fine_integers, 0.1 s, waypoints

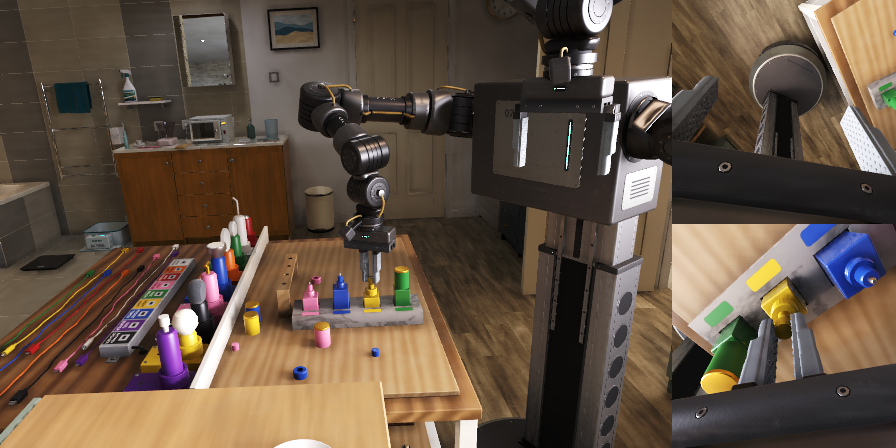R 427 -200 116, 0 0 -100, 53 -84 0, 14. L 380 220 433, 0 0 -100, 23 -97 0, 110. Base. Camera 1038 647 580, -50 -81 -30, -84 54 -5
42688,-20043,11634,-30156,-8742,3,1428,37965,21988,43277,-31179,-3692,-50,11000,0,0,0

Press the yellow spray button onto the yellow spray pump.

42698,-20028,11521,-30158,-8732,2,28,37976,21985,43264,-31177,-3691,-48,11000,10,0,-5
